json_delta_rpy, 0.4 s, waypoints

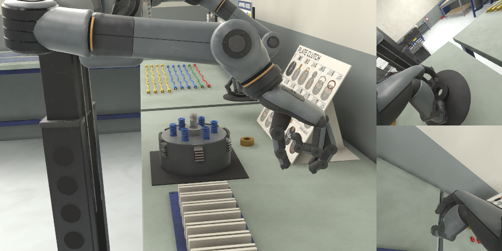R 429 -591 202, -1 1 -100, 98 -18 -1, 29, tips 17 24 124, 26 70 125, 6 70 125, -13 40 67. L 420 379 76, -1 -1 -100, 99 16 -1, 24, tips 15 -20 108, 27 -76 109, 6 -45 63, -14 -42 56. Base. Camera 273 -1323 493, -3 96 -29, 100 2 -4

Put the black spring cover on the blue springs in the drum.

{"right": {"position": {"x": -0.3, "y": -0.9, "z": -0.5}, "thumb": {"thumb_x": 0.0, "thumb_y": 0.1, "thumb_z": 0.0}, "index": {"index_x": 0.1, "index_y": 0.5, "index_z": -0.1}, "middle": {"middle_x": 0.0, "middle_y": -0.7, "middle_z": -0.1}, "ring": {"ring_x": -0.1, "ring_y": 0.0, "ring_z": 0.1}}, "left": {"position": {"x": -70.4, "y": -116.7, "z": 56.6}, "rotation": {"roll": -0.3, "pitch": -0.3, "yaw": 1.0}, "grip": 0.10, "thumb": {"thumb_x": 5.0, "thumb_y": -23.0, "thumb_z": -8.0}, "index": {"index_x": -2.0, "index_y": 20.4, "index_z": -8.7}, "ring": {"ring_x": 0.1, "ring_y": 0.0, "ring_z": -0.1}}}
